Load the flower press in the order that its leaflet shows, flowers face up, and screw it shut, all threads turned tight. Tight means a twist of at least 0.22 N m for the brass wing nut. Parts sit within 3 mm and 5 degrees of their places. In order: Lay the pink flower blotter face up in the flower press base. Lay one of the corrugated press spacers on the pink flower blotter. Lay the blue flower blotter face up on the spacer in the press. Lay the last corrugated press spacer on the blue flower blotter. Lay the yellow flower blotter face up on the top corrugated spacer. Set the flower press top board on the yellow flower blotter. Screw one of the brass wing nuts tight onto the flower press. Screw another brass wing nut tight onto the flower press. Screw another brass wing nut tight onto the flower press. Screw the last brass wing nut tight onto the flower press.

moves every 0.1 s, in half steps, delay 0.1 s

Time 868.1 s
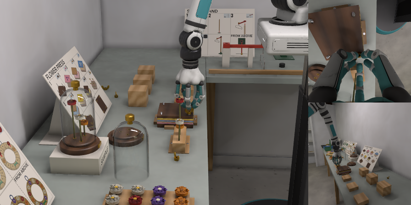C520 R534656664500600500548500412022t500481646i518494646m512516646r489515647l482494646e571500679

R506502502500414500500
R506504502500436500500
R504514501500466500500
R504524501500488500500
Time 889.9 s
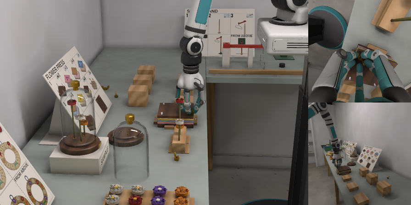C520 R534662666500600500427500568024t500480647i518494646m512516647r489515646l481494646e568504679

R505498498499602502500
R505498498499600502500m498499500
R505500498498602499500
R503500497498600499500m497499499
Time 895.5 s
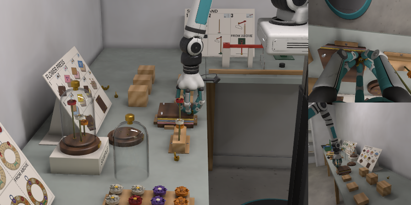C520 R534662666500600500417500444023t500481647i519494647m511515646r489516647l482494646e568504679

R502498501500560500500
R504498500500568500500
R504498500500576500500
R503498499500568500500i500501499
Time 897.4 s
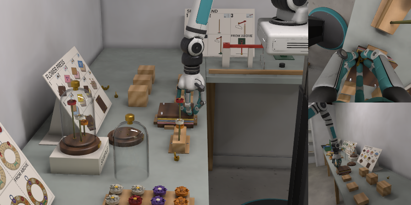C520 R535662664500600500426500568023t500481647i518493647m511515646r489516647l482494646e568504678

R501498498500582500500
R500498500500582500500i500506499
R498498499499576502500i501507499r498495499
R500498500497564501500i501508499r498494498
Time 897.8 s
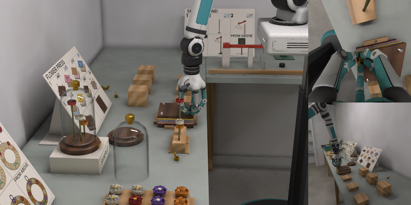C520 R535662664500600500479500598024t500481647i518491647m511515646r490519647l482494646e568504677

R500498500498546499500r497493498
R501498503500522500500i502510499r497492498
Rr497491498
R504498501i502511499r497490498
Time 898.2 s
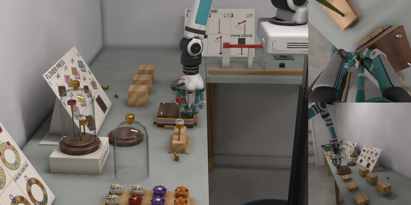C520 R534662663500600500512500599025t500481647i517490646m511515646r491521647l482494646e568504677

Ri502512499
Rr496489497
Ri502513499r496488497
R501498503500512500500i502514499r496487497
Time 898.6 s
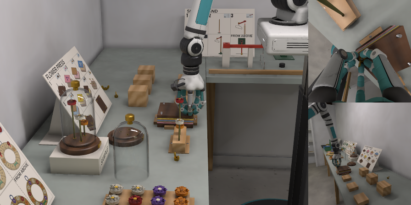C520 R534662663500600500512500599025t500481647i517490646m512516646r491520647l482494646e568504677

R501498503500534500500i503514499r495487497
R502498501500548500500i502514498r495486496
R502498501500548500500r494486496
R501498503500540500500i502515498r494485496
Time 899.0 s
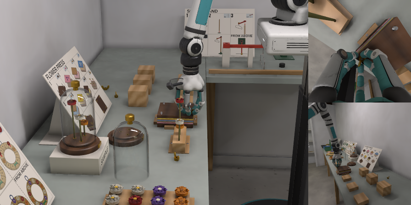C520 R534662663500600500536500593024t500481647i518492647m512516646r491519647l482494646e568504677

R501498503499522502500r494485495
Rr494484495
R504498501i502516498r494484495
Rr493483495
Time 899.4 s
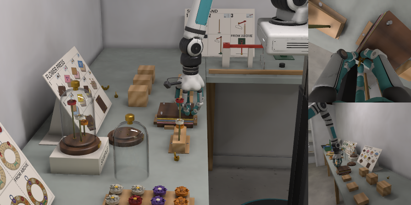C520 R533662663499600500547500588024t500481647i518492647m512516646r490519647l482494646e568504677

Ri502517497
Rr493482494
Ri503518497r492481494
Ri503519497
R504498501498488499500t500497500i505518497m501502500r490483494l497500500
R506498502500446500500t500494500i510517497m503505500r488486494l494498500
R507498503500416500500t500491500i514515497m505508500r485490494l491497500
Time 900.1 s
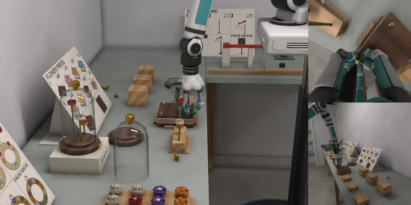C520 R533662663500600500538500593025t500479647i519494646m512516646r489517647l481494646e568504677

R507496503500418500500t500490500i518511498m507509501r483496496l489497501
R502494505500436500500t500489500i521507498m507510500r486504497l489497500
R502496507500462500500t500489500i520499499m507510500r498519504l489497500
R501492503499482502500t500489500i510487502m507510500r502522505l489496500
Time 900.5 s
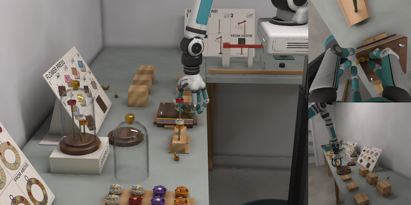C520 R534662663500600500483500599050t500466647i539505644m519527646r470513642l469490647e568504677

R502482501497492501500t500489500i504483503m507509500r501520504l488496500
R504468501496496500500t500489500i503486502m507509500r497515502l488496500
R504450501496496500500t500489500i506490501m507509500r495512501l489496500
R501434496496494500500t500489500i509494500m507510500r494511500l489496500
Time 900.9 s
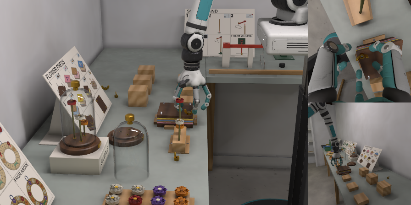C520 R535657663499600498477502597079t500452647i547487646m528538647r472537647l455485647e570501679

R503416486496492500500t500490500i509495500m507509500r494510500l490497500
R506410468494492500500
R508418439494492500500l496499500
R508436413493492502500
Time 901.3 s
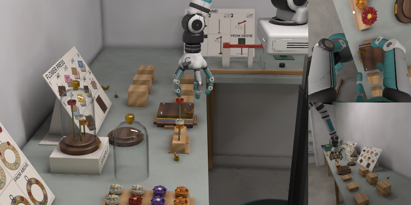C520 R535639658499600494472506596102t500441647i556482646m535548647r465548647l444482647e582490682

R508462396493492502500i501500500
R506482389494492500500
R501492387493492502500
R492492388491492501500
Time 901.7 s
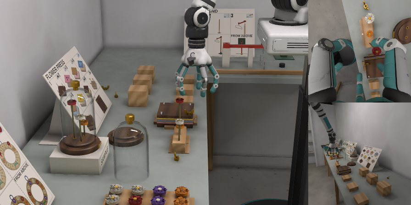C520 R536632634499599490465509593103t500441647i556481646m535548647r465549647l443482647e588488676

R483494388491490501500
R471494390492490503500
R462494393492492503500
R454500397490492503500
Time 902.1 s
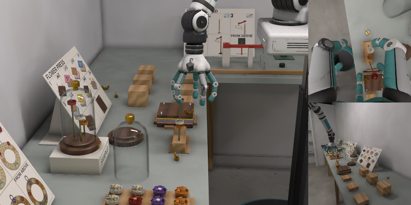C520 R531631609498599484459513590103t500441647i557481646m535548647r465549647l443482647e586494665

R449514403490492503500
R453534411493492502500
R461566429493492502500
R472588451492494503500
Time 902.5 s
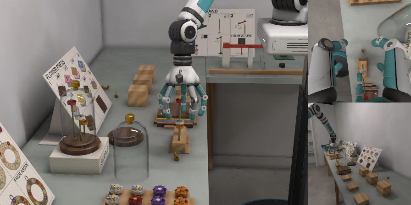C520 R520637587498598479453517587103t500441647i557481646m535548647r465549647l443482647e580507655

R484594475492494503500
R495588492494494504500
R499576502
R503558503497498503500
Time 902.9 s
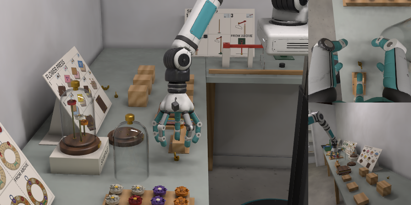C520 R517657582498597476449520584103t500441647i557481646m535548647r465549647l443482647e573523648

R501536503497500501500
R501520503
hold
R503500503
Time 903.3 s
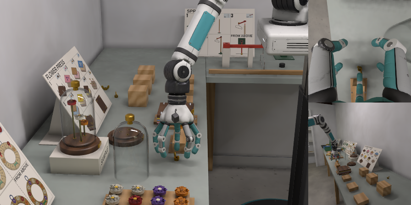C520 R516664582498597475449521584103t500441647i557481646m535548647r465549647l443482647e570530646

hold
hold
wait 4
R501508503
R500522504
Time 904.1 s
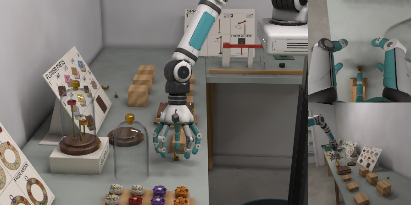C520 R516665582497597475449521584103t500441647i557481646m535548647r465549647l443482647e570530646

R500526504
R501520503
R501514503
R502508501
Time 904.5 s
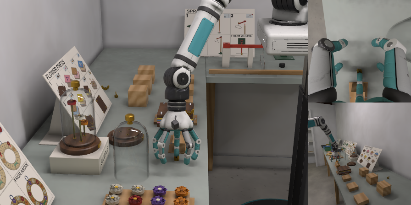C520 R516670582498597475449520584103t500441647i557481646m535548647r465548647l443482647e569534645

R501504496
R502504490497500501500
R501504481r500501500
R500504472
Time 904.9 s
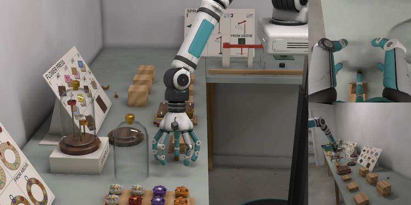C520 R516670581497597475449520584105t500441647i557481646m535548647r463550646l443482647e569536645

R501504470
R501504475r503498501
R501504481
R501502487r503497501
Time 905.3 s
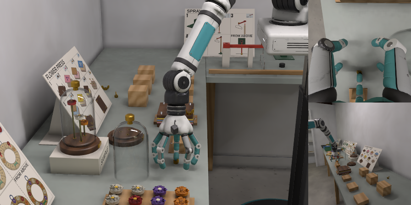C520 R515671575497597476449520584105t500440647i557481646m535548647r463550646l443482647e570539643

R503500493r503498501
R503498497r503498501
R502488501
R502476501
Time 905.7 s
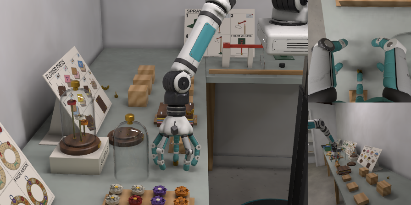C520 R515670573497597475449520584103t500440647i557481646m535548647r466548647l443482647e570540642

R502464501r499500500
R503464503r498501500
R503476503
hold
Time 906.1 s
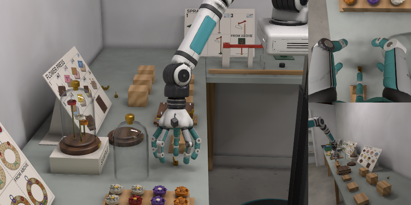C520 R515664573497596474449521583103t500440647i557481646m535548647r466548647l443482647e571535643

hold
R502480501t500502500i498501500m499499500r501499500l502500500
R504462501t500505500i495502500m497496500r503496500l505501500
R503444503t500508500i492503500m495493500r505493500l508503500
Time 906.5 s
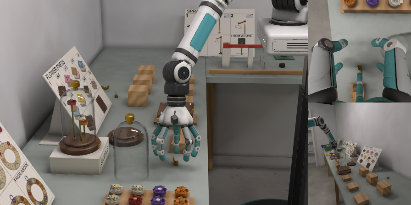C520 R515661573497596474449521583102t500441647i556482646m535548647r465548647l444482647e572533644

R503436503t500510500i490503500m493491500r506491500l510503500
R501428503t500511500i489503500m493491500r507491500l511504500
R503424503500498500500t500511500i489504500m493491500r507491500l511504500
R502422505503486503500t500511500i489504500m493491500r507491500l511504500
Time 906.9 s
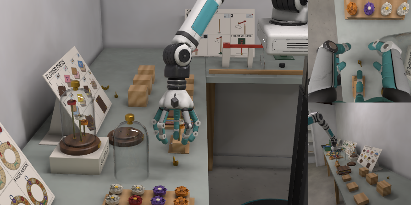C520 R515647574497596474449521583077t500454647i544485647m528538647r473538647l456486647e574524646

R501422509506470507500t500511500i489504500m493490500r507490500l511504500
R502426516509452510500t500511500i489503500m493490500r507490500l511503500
R503434527510438512500t500506500i495501500m497496500r504495500l505502500
R503472542511428515500t500505500i495501500m497496500r503495500l505502500
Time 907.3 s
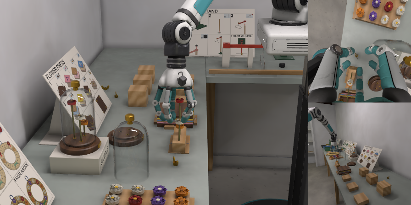C520 R515631576498597478426513566050t500468647i532490647m519527647r481527647l468490647e578514650

R502516550511422515500t500503499i496501499m498497499r503496498l504501499
R503550542512418513500t500507497i491503497m494492497r506491496l510503496
R502566529513414511500t500501500i500501500m500499500r501499500l501500500
R502572518514414509500i501500501m500501501r499502501
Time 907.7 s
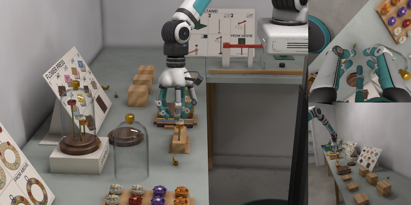C520 R516636585499599485401501513036t500474645i525492645m516521645r485520645l475492645e577512652

R502572511514414509500t500497501
R503570508512416509500
R505568504509420505500
R503564503509428504500
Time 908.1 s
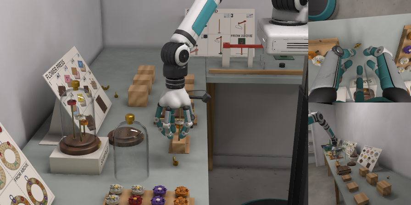C520 R516653587499600494413497450042t500471646i528491647m517523647r484523646l472491647e573523647

R501558503508436501500
R502544501506454500500
R502532501504472501500
R504520501501486503500
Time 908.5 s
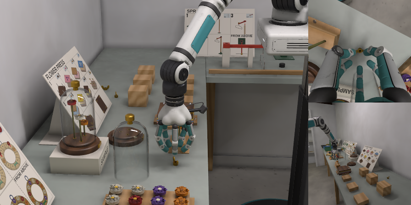C520 R515665588500600500441500419042t500471646i528491647m517523647r483523646l472491647e571535643

R504514501
R502508501
R501506503
R503504503
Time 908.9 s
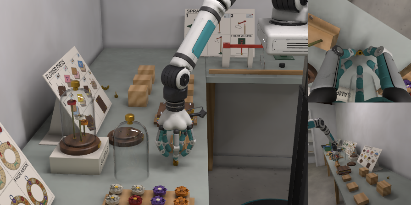C520 R516668587500600500445500417042t500471646i528491647m517524647r483523646l472491647e571538642

hold
hold
hold
R501508498500498500500
R501522498500496500500
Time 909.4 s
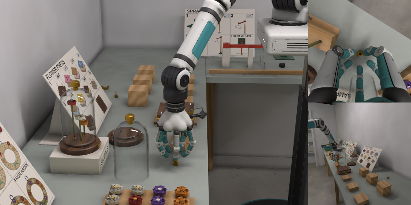C520 R516669588500600500444500417042t500471646i528491647m517523647r483523646l472491647e571538642

R503528499
R502528501500498500500
R501520503
R501514503
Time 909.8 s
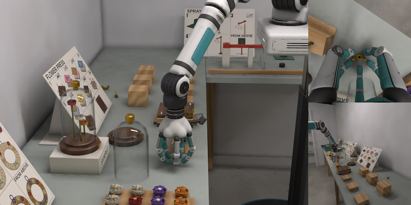C520 R515675587500600500446500416042t500471646i528491647m517524647r483523646l472491647e570544641

hold
hold
hold
Rt500503500i497501500m498497500r502497500l503501500
Rt500507500i493502500m496494500r504494500l507502500
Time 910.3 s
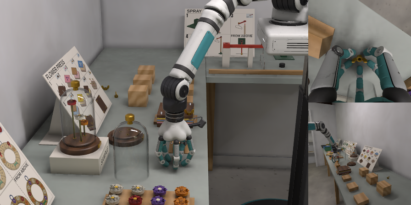C520 R515677587500600500446500416042t500471646i528491647m517523647r484523646l472491647e570546641

Rt500509500i491503500m494492500r505492500l510503500
Rt500510500i489504500m494491500r506491500l511504500
Rt500511500i489504500m494491500r506491500l511504500
Rt500503498i495502497m497495497r503496497l505502497
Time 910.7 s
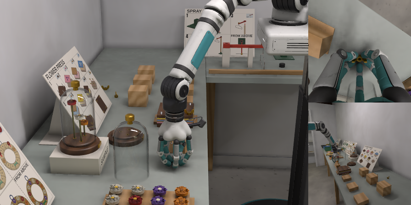C520 R515676587500600500446500416021t500482647i518494647m511515647r489515647l482494647e570546641

Rt500507496i489503493m494490493r506492494l511503493
Rt500511492i483505488m491486489r509488490l516503489
R501492503498494499500m493487492l514502492
R503480503498482499500m495489493r507491493l512501493
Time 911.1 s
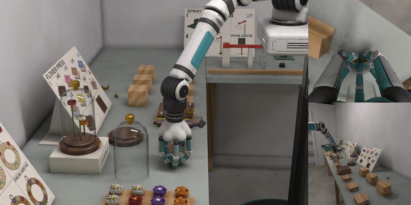C520 R515677587500600500447500415011t500484645i515496645m506511644r493509643l487497644e570546641

R504464501500474500500t500511494
R504448501500470500500m496489494l511500494
R503430503500466500500
R505412508500462500500
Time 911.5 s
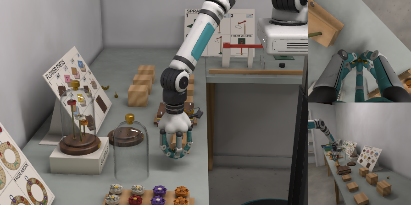C520 R516668587501600500465500406011t500484645i515496645m506511644r493509643l488497644e570540642

R514400518500460500500
R526398533502460501500
R539410554502458501500i483503490m497489494l511499494
R556434573500456500500
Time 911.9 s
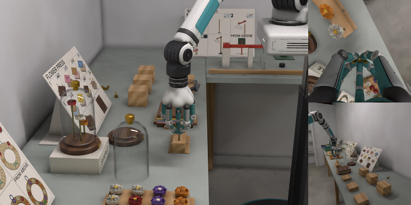C520 R519647592500600500495500400011t500484645i515496645m506511644r493509643l488497644e575522647

R565462587500454500500
R569486593500454500500
R566502596501454498500
R562510601503454499500t500512493m498489494l511498495
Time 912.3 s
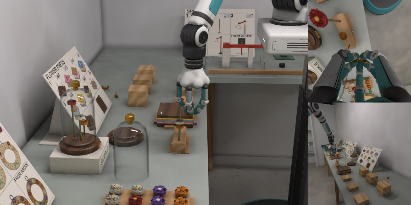C520 R533641611500600499530499405011t500484645i515495646m507511644r493509643l488497644e582502657

R554512604502452501500
R544512609500452500500
R532514613500452500500
R518514616502454501500
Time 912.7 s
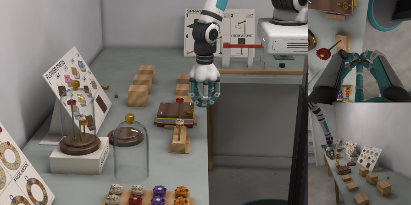C520 R544644635500600499562499422011t500484645i515495646m507511644r493509643l488496645e585494666

R505514615502454501500
R494514616502454501500m499489495r506492494l511498495
R485514616503458499500
R480512614502460501500
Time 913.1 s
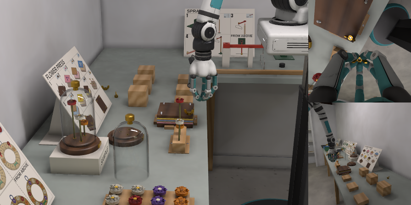C520 R544647660500600499585500447011t500484645i515495646m507511644r493509643l488496645e582491677

R477512609502460501500
R478512601502462501500t500513492m500489495l511497494
R480512585502466501500
R485510567500468500500
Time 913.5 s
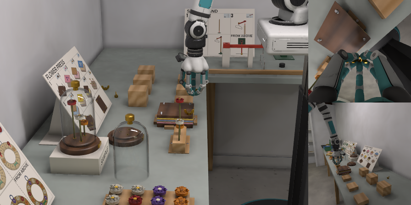C520 R539650683500600500597500474011t500484645i515495646m507511644r493509643l488496645e576492690

R490512548500474500500t500512493l510496495
R496514526502484501500
R498510510502492501500
hold
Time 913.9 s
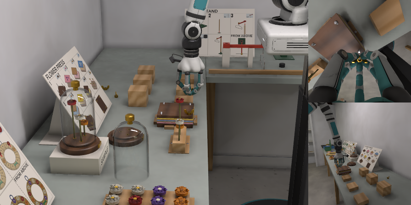C520 R537653691501600500599499490011t500484645i516495646m507510644r494508643l488496644e572495696

R501500503
hold
Ri482505489m501490496r505493495l509496496
R504506500
R505520498499500502500
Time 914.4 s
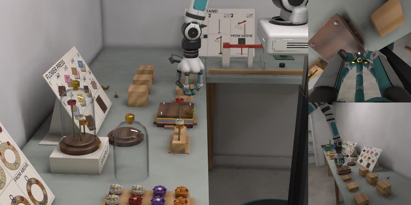C520 R536654692500600500600500490011t500484645i516495646m507511644r494509643l488496644e571495696

R505528498
R503530499
R502526501t500513492i482504489
R502516501
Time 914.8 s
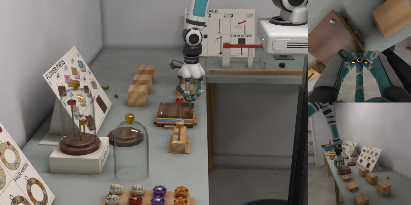C520 R537660691500600500600500490011t500484645i516495646m507511644r494509643l488496644e567500695

R502508501
R504506501
R503504503
hold
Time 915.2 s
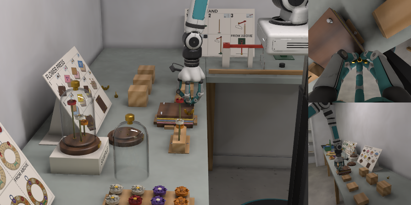C520 R537663691500600500600500491011t500484645i515495646m507511645r493509643l488496645e565502695

hold
R501502503
R502504501500508500500
R502504501500544500500
R502504501498584499500
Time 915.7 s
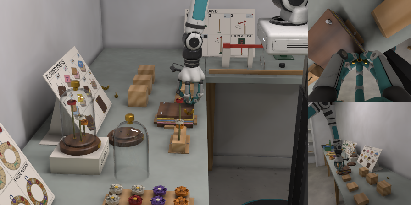C520 R537663691500600500599500484011t500484645i515495645m507510645r494509643l488496645e565502695

R502504501498602499500
R501502503500606500500
R501502503500606500500
R501504503498606499500i482504489l510494496
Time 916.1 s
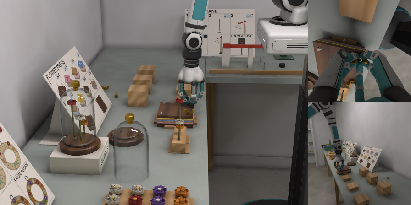C520 R536663690499600500561501421011t500484645i515495645m507510644r494509643l487497645e565502694

R503502503498606499500
R503502503498606499500
R503504503499606497500
R503502503499606497500
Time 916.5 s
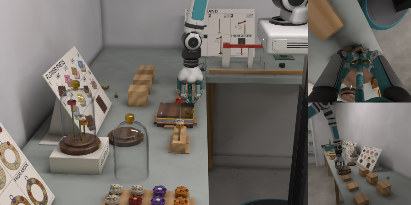C520 R536663691499600500486500401011t500484645i515494645m507510644r494509643l487497645e565502695

R505502504500606500500
R505502504500606500500
R505502504498606499500
R507502505498608499500
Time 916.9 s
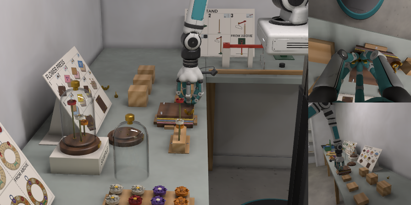C520 R535663691500600500420500441011t500484645i515494645m507510644r494509643l487497645e565503695

R507502503498608499500
R507502503500606500500
R507502503500606500500
R506502500498606499500
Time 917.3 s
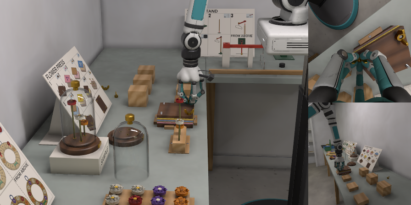C520 R536663692499600500401499517011t500484645i515494645m507510645r494509643l487497645e565503695

R506502500498606499500t501513492i483505489m501491496r504491494
R506502500500606500500t501513492i482506488
R506502500500606500500i483505489
R506500500498606499500
